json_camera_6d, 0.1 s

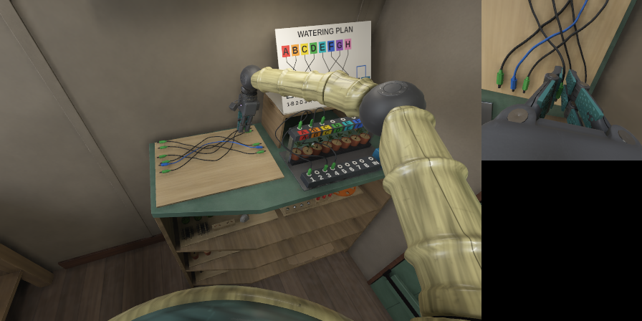R 12 -148 964, -13 69 72, -32 -71 63, 10. Base. Camera 1519, 0 -72 -70
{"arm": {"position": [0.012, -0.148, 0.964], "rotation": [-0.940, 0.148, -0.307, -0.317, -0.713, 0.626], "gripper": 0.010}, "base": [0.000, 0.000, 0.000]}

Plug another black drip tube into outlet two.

{"arm": {"position": [0.000, -0.169, 0.920], "rotation": [-0.961, 0.025, -0.276, -0.189, -0.787, 0.587], "gripper": 0.000}, "base": [0.000, 0.000, 0.000]}
